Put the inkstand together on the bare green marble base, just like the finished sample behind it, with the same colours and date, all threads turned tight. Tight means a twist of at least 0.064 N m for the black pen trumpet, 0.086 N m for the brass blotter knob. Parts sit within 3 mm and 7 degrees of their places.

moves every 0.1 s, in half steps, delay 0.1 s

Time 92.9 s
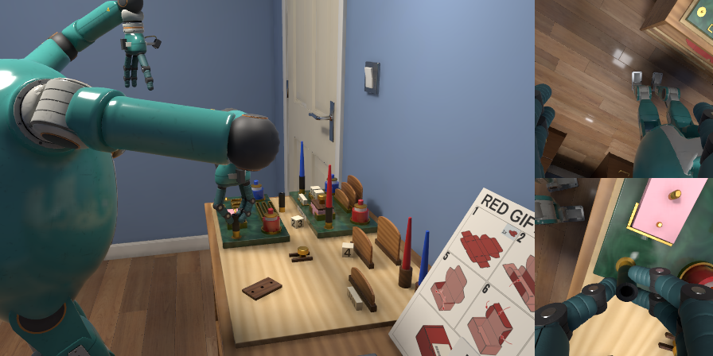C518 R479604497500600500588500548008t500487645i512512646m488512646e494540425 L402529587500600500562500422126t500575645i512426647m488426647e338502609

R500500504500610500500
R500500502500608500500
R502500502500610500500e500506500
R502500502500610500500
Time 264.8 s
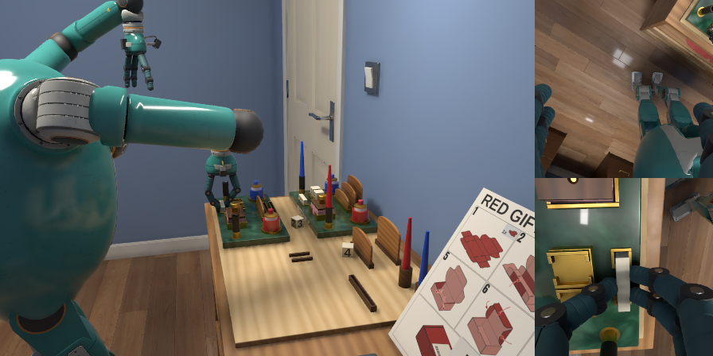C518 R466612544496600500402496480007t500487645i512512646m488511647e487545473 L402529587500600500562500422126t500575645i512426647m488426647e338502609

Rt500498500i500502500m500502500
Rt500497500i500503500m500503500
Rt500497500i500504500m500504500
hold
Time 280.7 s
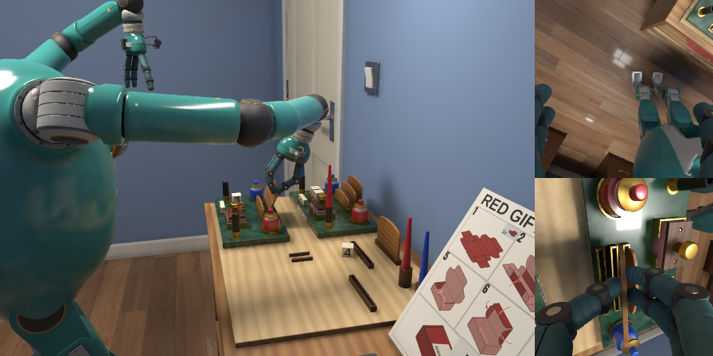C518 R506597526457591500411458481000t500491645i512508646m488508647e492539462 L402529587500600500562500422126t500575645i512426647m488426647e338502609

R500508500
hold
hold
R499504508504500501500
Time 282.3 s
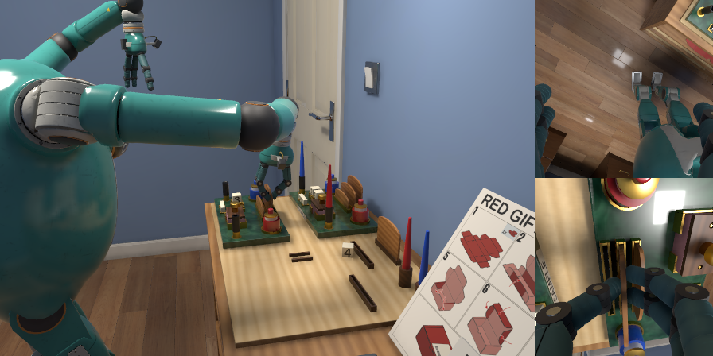C518 R501601528486599509403488481000t500491645i512508646m488508647e494538451 L402529587500600500562500422126t500575645i512426647m488426647e338502609

hold
R500500500500500500500
hold
hold
R500500500500500498500
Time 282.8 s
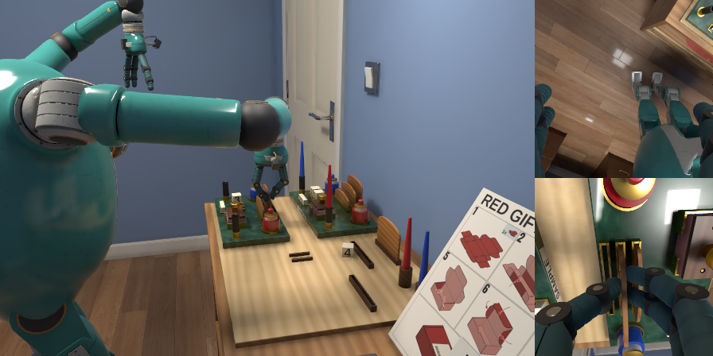C518 R500601527492599510402494481000t500491645i512508646m488508647e495538448 L402529587500600500562500422126t500575645i512426647m488426647e338502609

R500500500497500494500
R500502502493500495500
R499504504490500497500
R499506506490500499500
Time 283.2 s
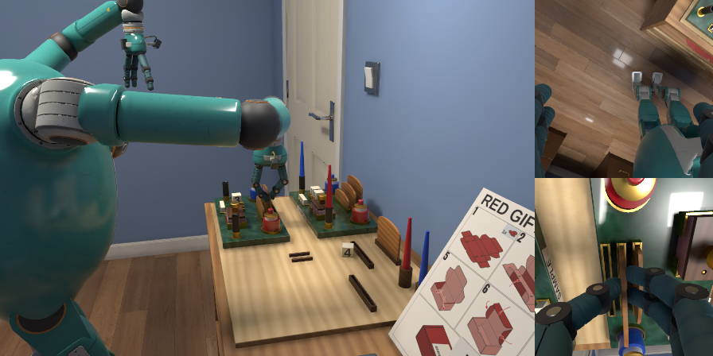C518 R500601528494600507402496481000t500491645i512508646m488508647e495537450 L402529587500600500562500422126t500575645i512426647m488426647e338502609

R501508506494500499500
R500508504496500499500
R500506502
hold
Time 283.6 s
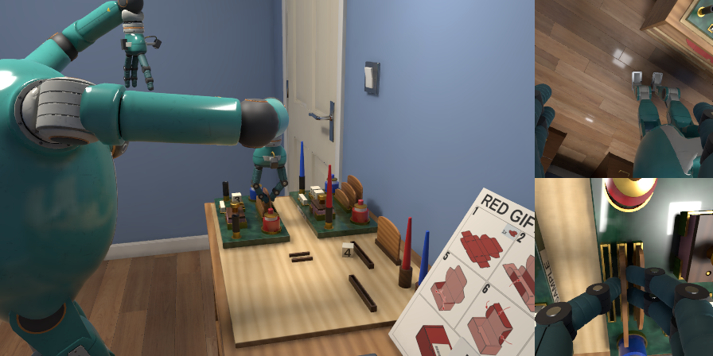C518 R500602528495600502402496481000t500491645i512508646m488508647e494538454 L402529587500600500562500422126t500575645i512426647m488426647e338502609

R500502500
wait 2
Rt500507497i500494498m500493497
Rt500502499i500498499m500497499
R500500500t500499500i500501500m500501500
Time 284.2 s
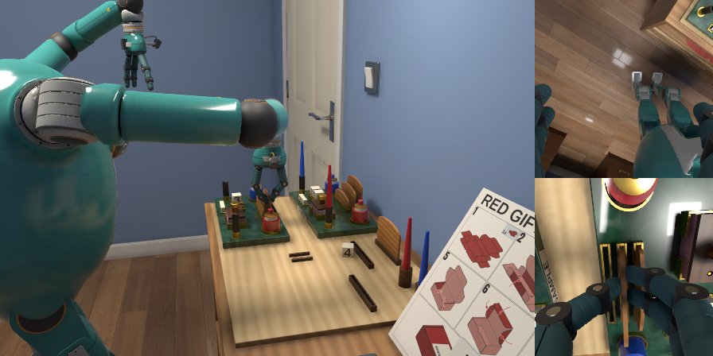C518 R500603529495600502402496481000t500491645i512508647m488508647e494538454 L402529587500600500562500422126t500575645i512426647m488426647e338502609

Rt500498500i500502500m500502500
Rt500497500i500504500m500504500
Rt500496500i500504500m500504500
Rt500488500i500512500m500512500
Rt500486500i500514500m500515500
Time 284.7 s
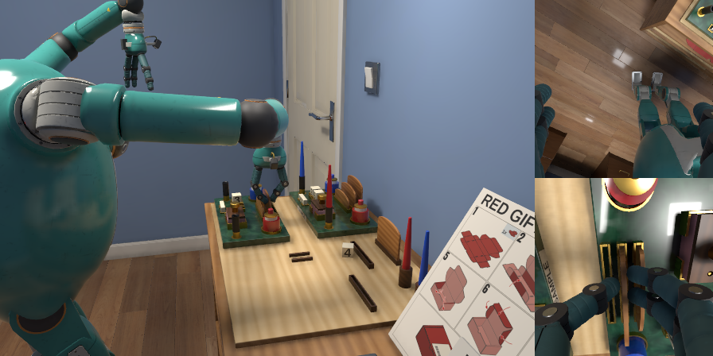C518 R500603529495600501402496481007t500487645i512512647m488511647e494538454 L402529587500600500562500422126t500575645i512426647m488426647e338502609

hold
hold
Rm500504500
hold
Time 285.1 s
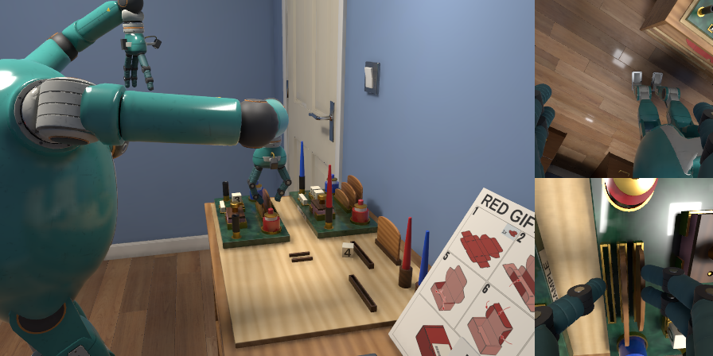C518 R500603529495600502402496481034t500474646i512524647m488525647e494538454 L402529587500600500562500422126t500575645i512426647m488426647e338502609

hold
hold
R500498500
R500492500
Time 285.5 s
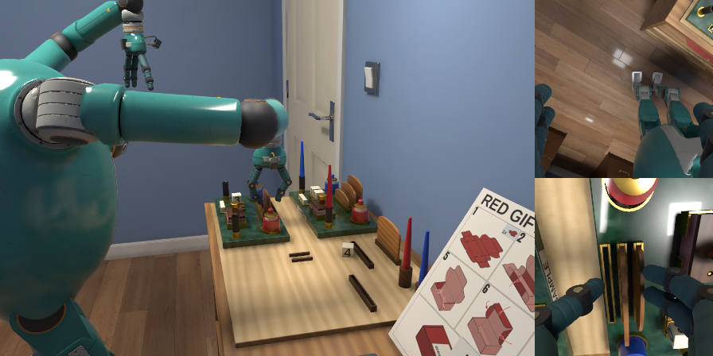C518 R500603529495600502402496481035t500473645i512525647m488526647e494538454 L402529587500600500562500422126t500575645i512426647m488426647e338502609

R500484500
R503480494498506500500
R506480481498516500500
R516480454500538498500e508480453
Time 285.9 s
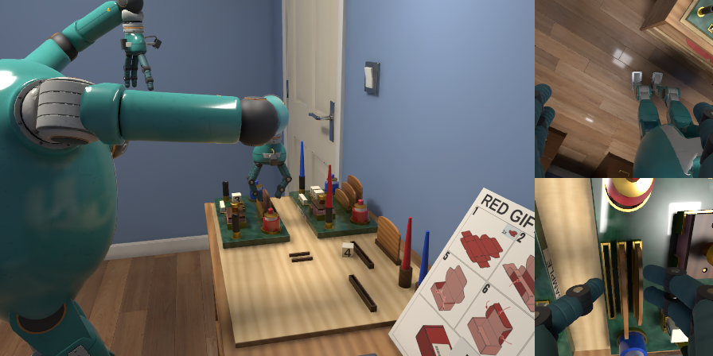C518 R500600528495600501402496483036t500473645i512525647m488526647e494536454 L402529587500600500562500422126t500575645i512426647m488426647e338502609

R529480426500560498500e511476426
R542486412498576500500
R549498407498584500500
R558500412498588498500
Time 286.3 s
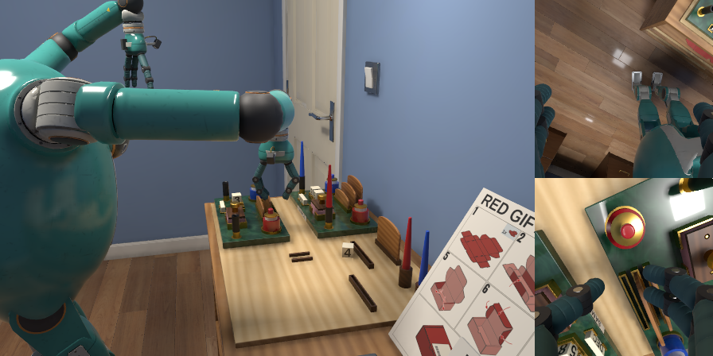C518 R506596514497600502403497524036t500473645i512526647m488526647e496532440 L402529587500600500562500422126t500575645i512426647m488426647e338503609

R562506418498588498500
R569512425498588500500
R576518432498588500500
R585522439498588500500e496500482
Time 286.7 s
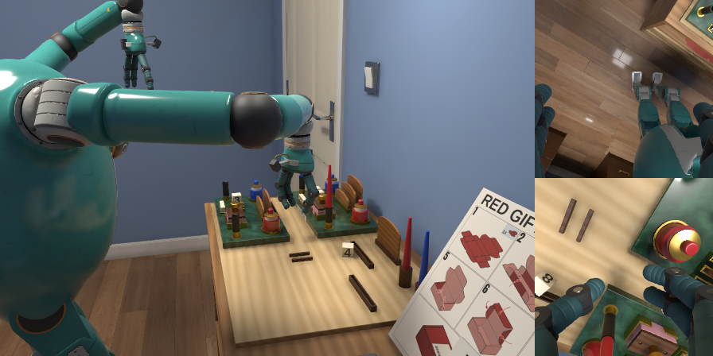C518 R520597496499600502438498579036t500473645i512526647m488526647e495531425 L402529587500600500562500422126t500575645i512426647m488426647e338502609

R590526443498588500500e500504498
R587532453498580500500
R578540462496568500500
R554534477498546498500
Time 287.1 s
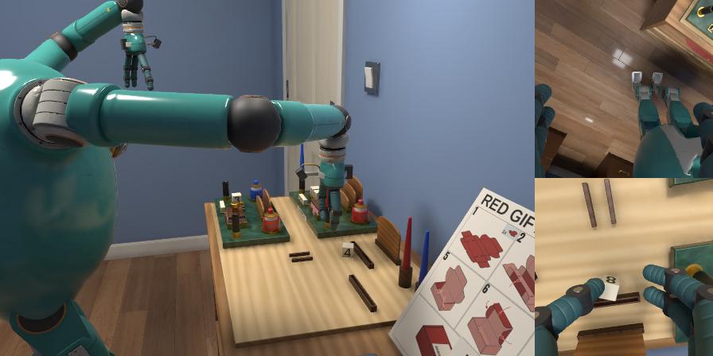C518 R539603483500600501499499600036t500473645i512526647m488526647e494533424 L402529587500600500562500422126t500575645i512426647m488426647e338502609

R527526491500524498500
R510514497
hold
hold
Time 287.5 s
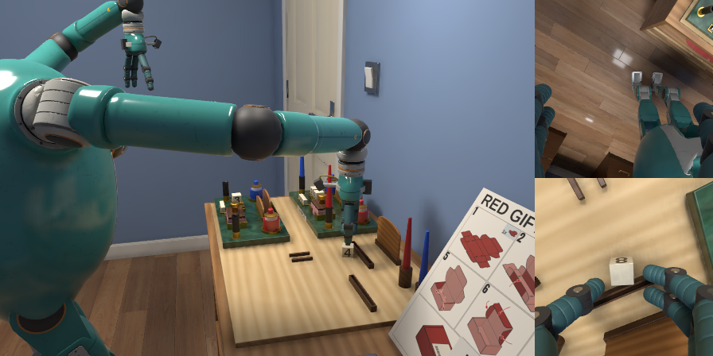C518 R546609480500600500522500598036t500473645i512526647m488526647e495537428 L402529587500600500562500422126t500575645i512426647m488426647e338502609

R500514498
R498528498
R498530498
R500524500
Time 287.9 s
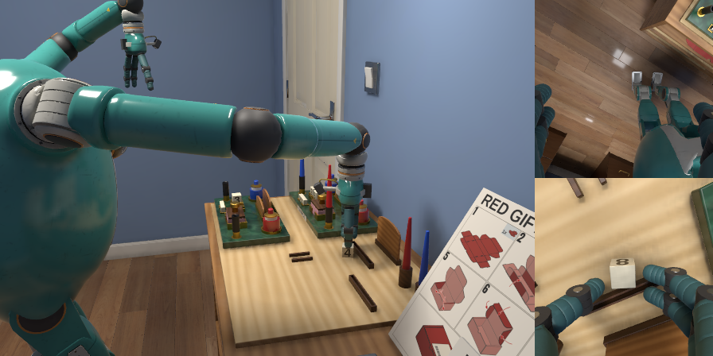C518 R546612479500600500522500598036t500473645i512526647m488526647e494538428 L402529587500600500562500422126t500575645i512426647m488426647e338502609

R500512500
R500504500
hold
hold
R500502500t500504500i500496500m500495500
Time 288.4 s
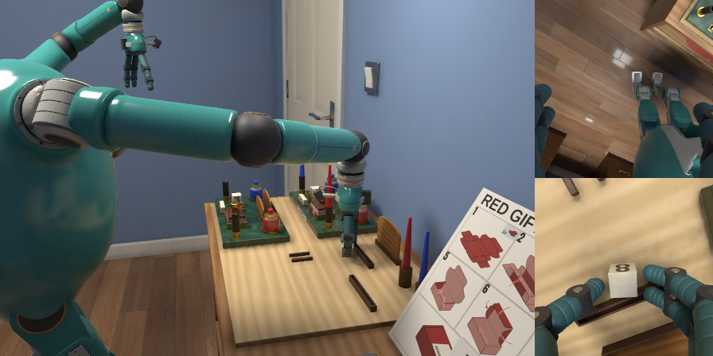C518 R546615479500600500521500598036t500473645i512526647m488526647e494540428 L402529587500600500562500422126t500575645i512426647m488426647e338502609

R500504500t500505500i500495500
Rt500505500i500495500m500495500
Rt500505500i500495500m500494500
Rt500505500i500495500m500494500
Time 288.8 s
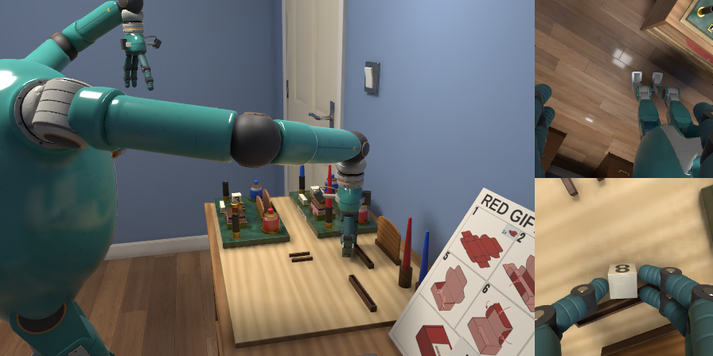C518 R546615479500600500521500598027t500478645i512521647m488522647e494540429 L402529587500600500562500422126t500575645i512426647m488426647e338502609

Rt500505500i500495500
Rt500502499i500498499m500498499
Rt500506497i500496498m500495498
R500500498t500510496i500493497m500492497
R500494498t500511496i500492497m500491497
R498486500
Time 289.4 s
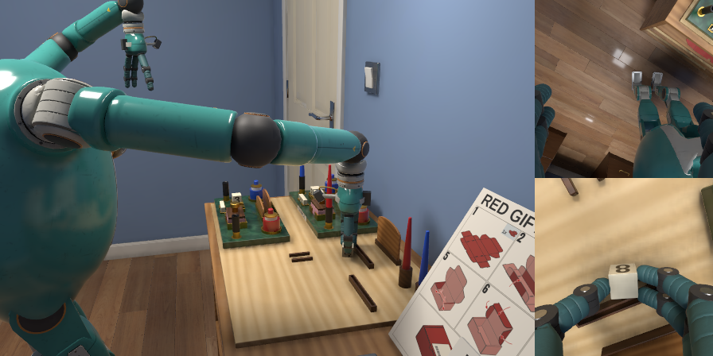C518 R546615479500600500521500598022t500480645i512519646m488519647e494540428 L402529587500600500562500422126t500575645i512426647m488426647e338502609

R493478505500494500500
R479474511498486500500i500492498
R450464522498470498500
R424454534498452496500e499464474
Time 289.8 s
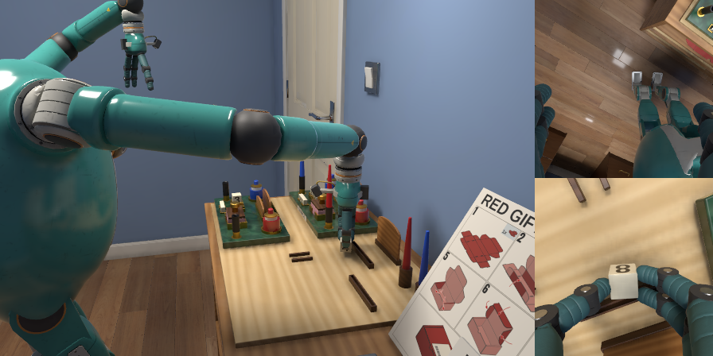C518 R544611480500600500517500599021t500480645i512519646m488519646e494538427 L402529587500600500562500422126t500575645i512426647m488426647e338502609

R405450546495438495500
R396452555495432495500
R395454563498428496500
R398454569498426496500
